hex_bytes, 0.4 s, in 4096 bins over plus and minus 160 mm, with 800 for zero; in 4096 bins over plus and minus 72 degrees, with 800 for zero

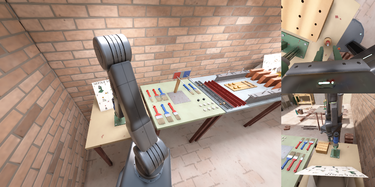R -61 688 395, 1 100 -1, 70 -1 -71, 31. Base. Camera 768, 0 66 75, 100 0 0

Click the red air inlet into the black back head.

803801825800800800B6D800800800
